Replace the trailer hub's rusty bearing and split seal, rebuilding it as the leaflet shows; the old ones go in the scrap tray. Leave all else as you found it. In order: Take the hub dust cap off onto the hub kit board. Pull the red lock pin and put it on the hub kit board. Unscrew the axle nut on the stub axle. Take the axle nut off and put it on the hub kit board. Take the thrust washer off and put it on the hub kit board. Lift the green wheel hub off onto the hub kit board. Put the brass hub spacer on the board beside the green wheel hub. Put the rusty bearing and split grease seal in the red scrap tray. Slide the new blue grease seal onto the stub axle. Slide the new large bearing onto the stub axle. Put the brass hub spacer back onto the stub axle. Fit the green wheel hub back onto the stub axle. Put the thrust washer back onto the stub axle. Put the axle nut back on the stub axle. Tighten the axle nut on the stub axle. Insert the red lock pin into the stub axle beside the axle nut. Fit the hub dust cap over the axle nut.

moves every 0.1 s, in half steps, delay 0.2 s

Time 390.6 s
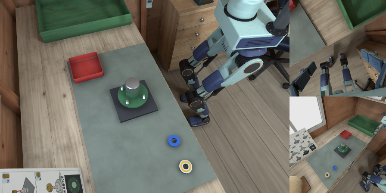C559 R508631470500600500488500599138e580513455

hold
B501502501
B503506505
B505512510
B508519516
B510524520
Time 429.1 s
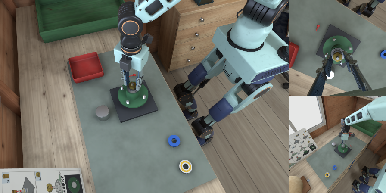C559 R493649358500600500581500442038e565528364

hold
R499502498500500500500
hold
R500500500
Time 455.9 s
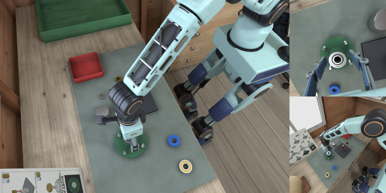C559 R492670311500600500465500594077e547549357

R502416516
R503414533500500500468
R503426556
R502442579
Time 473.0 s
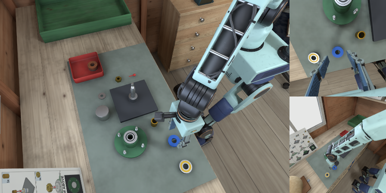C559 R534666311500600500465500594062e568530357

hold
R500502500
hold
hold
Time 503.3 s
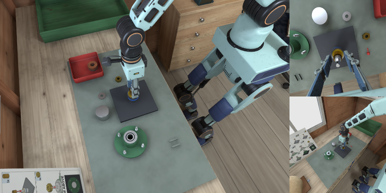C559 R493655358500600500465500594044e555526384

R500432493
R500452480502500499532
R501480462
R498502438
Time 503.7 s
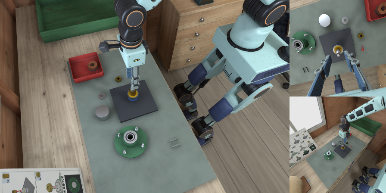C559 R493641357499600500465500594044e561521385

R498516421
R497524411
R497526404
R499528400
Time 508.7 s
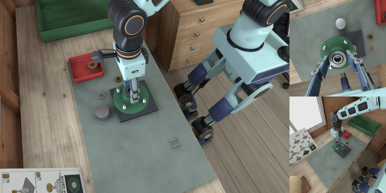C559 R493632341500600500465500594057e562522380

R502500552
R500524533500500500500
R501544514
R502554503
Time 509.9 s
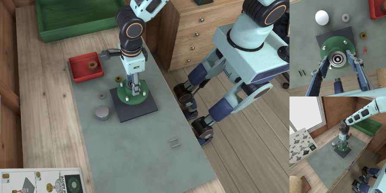C559 R493652358500600500465500594057e556525383

hold
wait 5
R503494500
hold
R501496502
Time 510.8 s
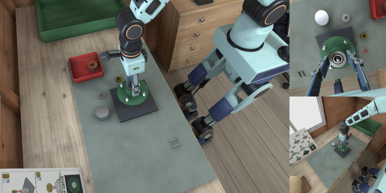C559 R493652358500600500465500594057e556525383

R501498502
R501498502
R501498502
R500500500
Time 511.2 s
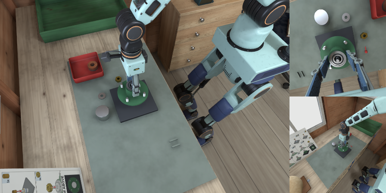C559 R493653358500600500465500594057e555526383

R500502500
R502502499
R503502500
R501504502
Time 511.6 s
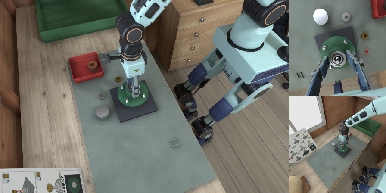C559 R493655358500600500465500594057e554527383

R501504502
R500502500
R500498500
hold
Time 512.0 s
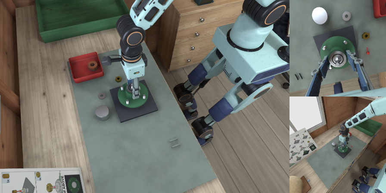C559 R493658358500600500465500594057e553528382

hold
R503502500500500500519
hold
hold
hold
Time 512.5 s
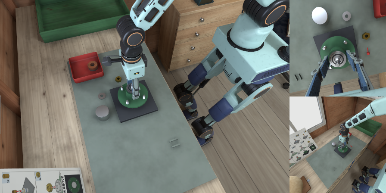C559 R493658358500600500465500594060e553528382

hold
hold
R500488500
R500464500
R500442500
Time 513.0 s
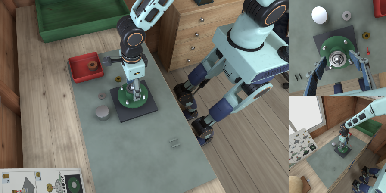C559 R493659358500600500465500594076e553528382

R500428500
R496428501500500500470
R488436501
R475458504
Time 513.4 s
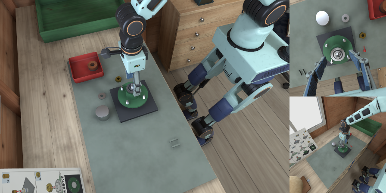C559 R493645358500600500465500594076e560522385

R458486507
R437506510
R419520512
R410526514
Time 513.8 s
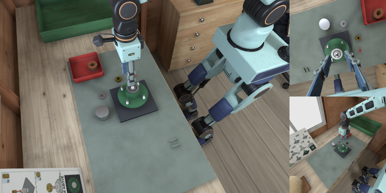C559 R488638359500600500465500594046e559523386

R413528514
R419536512
R430552511
R450566508
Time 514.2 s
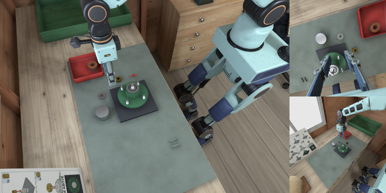C559 R467643362501600500465500594046e541538385

R474578505
R490576500
R497570500
R499556498
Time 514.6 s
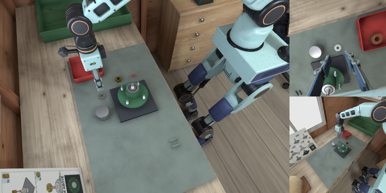C559 R458656364501600500465500594046e534548384

R500544500
R500528500
R500514500
hold
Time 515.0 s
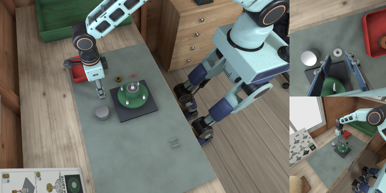C559 R458669363500600500465500594046e531554383

hold
hold
R500514500
R502528499
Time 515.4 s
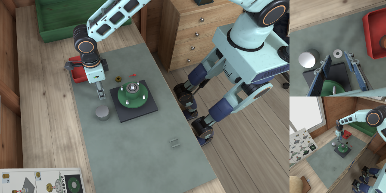C559 R458671363500600500465500594046e530555383

R502532499
R500528500
hold
R500506500
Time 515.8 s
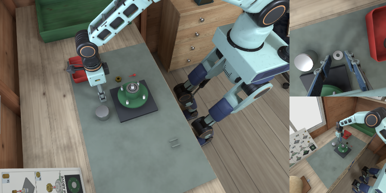C559 R458676363500600500465500594046e529558383

hold
hold
R500500500500500500480
hold
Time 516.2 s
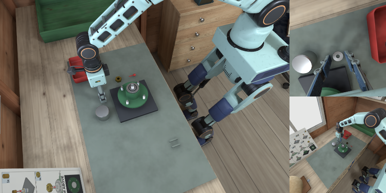C559 R458678363500600500465500594046e529559383

hold
hold
hold
hold
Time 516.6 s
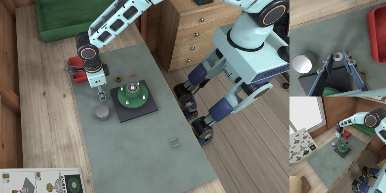C559 R458678363500600500465500594033e529559383

R500500500500500500493
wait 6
R500502500
hold
hold
R500474500
R500444500
R499412498
R502400499
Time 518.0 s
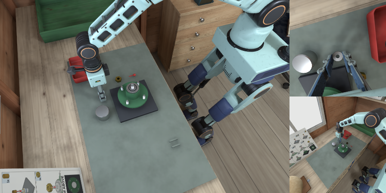C559 R458676363500600500465500594033e529558383

R512400499
R528406497
R551422491
R571438488
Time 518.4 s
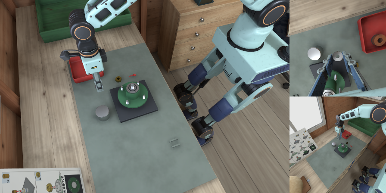C559 R459656363499600500465500594033e535546384

R589456487
R595468485
R587476486
R573484490
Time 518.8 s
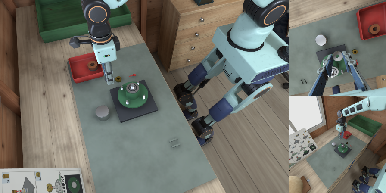C559 R476641360499600500465500594033e553527385

R557498492
R542514493
R524526495
R507530500
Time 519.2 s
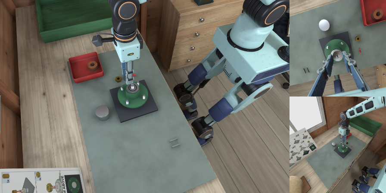C559 R491638358499600500465500594033e561521386

R500520500
R500508500
hold
hold
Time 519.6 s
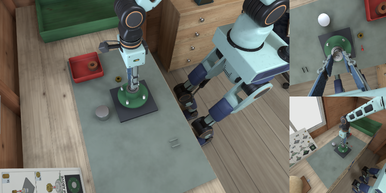C559 R493643358500600500465500594033e560522385

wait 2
R501502502
R501504502
R500506500
R500506500
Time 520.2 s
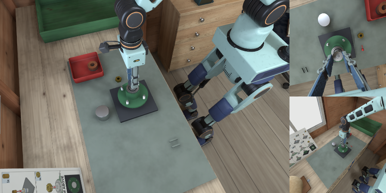C559 R493644358500600500465500594033e560522385

R500506500
R500508500
R500510500
R500510500
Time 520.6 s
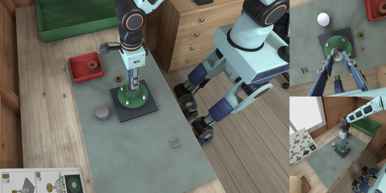C559 R493645358500600500465500594033e559523385

R500510500
R500512500
R500512500
R500512500
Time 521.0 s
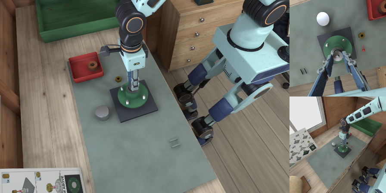C559 R493647358500600500465500594033e558523384

R500510500
R500510500
R500510500
R500510500
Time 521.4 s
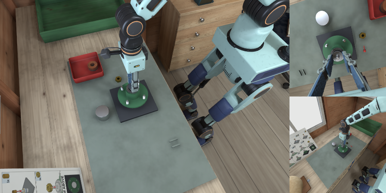C559 R493650358500600500465500594033e557525384

R500508500
hold
R500502500
hold
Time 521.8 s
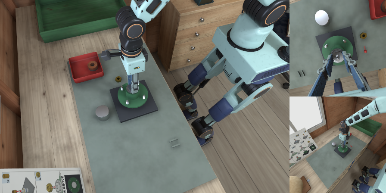C559 R493652358500600500465500594033e556525383

hold
R500502500500500500513
hold
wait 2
R500492500
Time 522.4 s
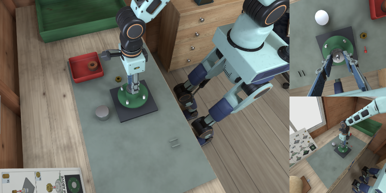C559 R493652358500600500465500594046e556525383

R500470500
R500448500
R498440501
R495446506500496500496
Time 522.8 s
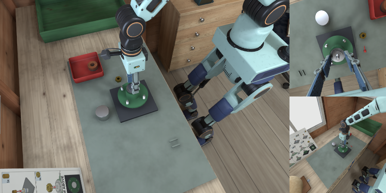C559 R493649358500600500465500594046e557524384

R491466514502486499500
R485484524502474499500
R477500533500462500500
R473508541500456500500
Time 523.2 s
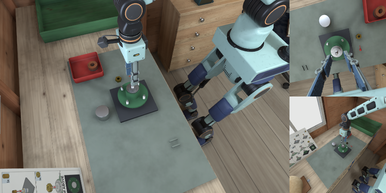C559 R492638360500600500461500592042e561521387

R472512542500454500500
R472512542500454500500
R474514542500454500500
R473514543500454500500
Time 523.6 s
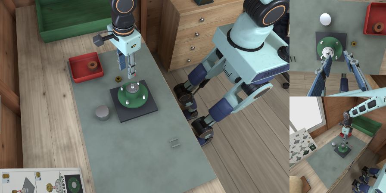C559 R487639368500600500434500575042e558522391

R472516542500454500500
R475518539500456500500
R477520533501456502500
R479528531501458502500
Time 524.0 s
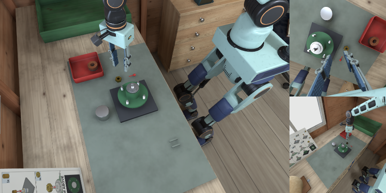C559 R480643378501600500410501544042e551526399

R482544529500468500500
R484558525500482500500
R490570513
R496574505
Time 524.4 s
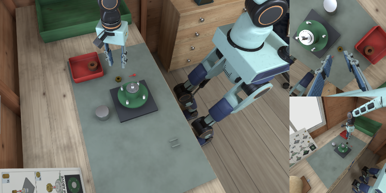C559 R476649384501600500402501520042e547530402

R501566502
R501556502
R500544500
R500530500
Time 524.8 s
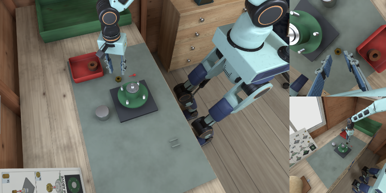C559 R475666386501600500401501517042e538539402

R500514500
hold
hold
R500512500500498500500
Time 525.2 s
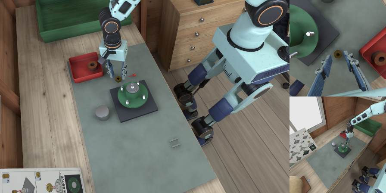C559 R475671386500600500402500517042e537541402

R500524500
R500528503
R501524502
R500512500
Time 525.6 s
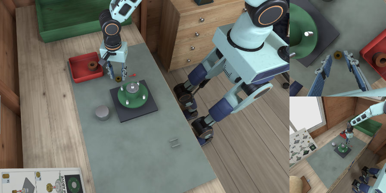C559 R475674386501600500401501516042e535543402

hold
hold
R500500500500498500476
hold
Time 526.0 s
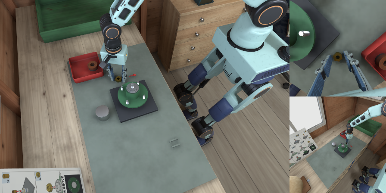C559 R475677386500600500401500516042e534544402

hold
hold
hold
hold
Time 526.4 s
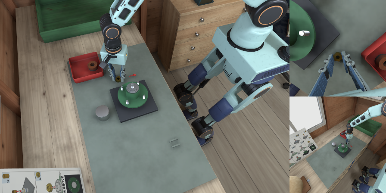C559 R475677386500600500401500516027e534544402

hold
hold
R500472500
R500442500500496500500
R500416500500484500500
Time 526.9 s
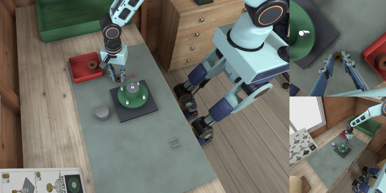C559 R475676386501600500401501516026e534544402

R502402499500470500500
R506398491500464500500
R513404480500460500500
R520428470502456499500
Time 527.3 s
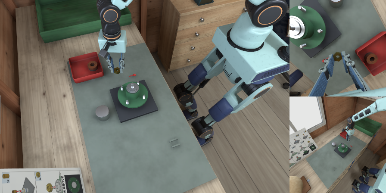C559 R475654385499600500400499496026e544532405

R525448461500454497500
R534462449499452498500
R538472441499452498500
R540478437500452500500
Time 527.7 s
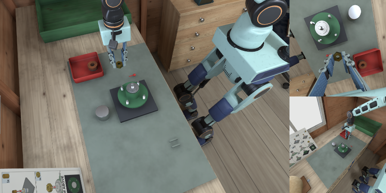C559 R481642377500600500407500462026e551526404

R540480437500452500500
R537484444500456500500
R530492454499464498500
R520504467499474498500
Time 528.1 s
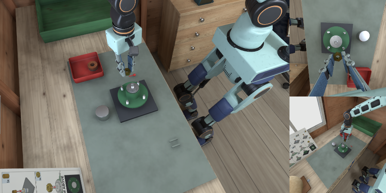C559 R490637364499600500426500433026e556523402

R515514476500484500500
R507526487
R504528495500498500500
R500520500
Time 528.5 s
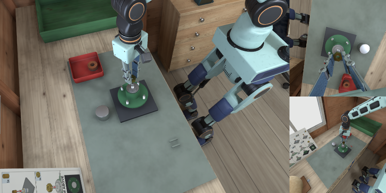C559 R493640358500600500436500423026e555523400

hold
hold
hold
R500502500
hold
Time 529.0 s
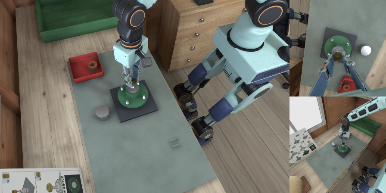C559 R493643358500600500436500423026e554524400

R500504500
R500506500
R500506500
R500506500
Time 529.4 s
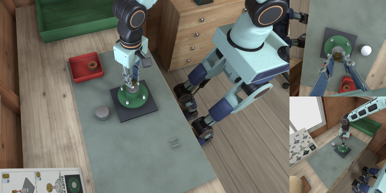C559 R493644358500600500436500423026e553524400

R502508499
R502510499
R500510500
R500512500
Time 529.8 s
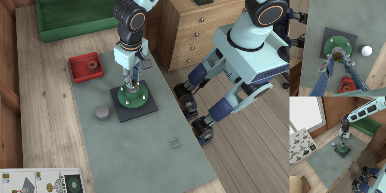C559 R493645358500600500436500423026e553525399

R500512500
R500510500
R500508500
hold
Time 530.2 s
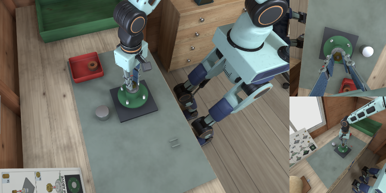C559 R493648358500600500436500423026e552526399

hold
R500502500500548500500
R502502499500596500500
R502502499500612500500
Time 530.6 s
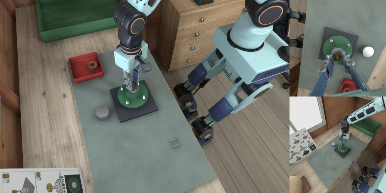C559 R493648358500600500433500426026e551526399

R502502499500612500500
R500502500500614500500
R500502500500612500500
R502502499500612500500
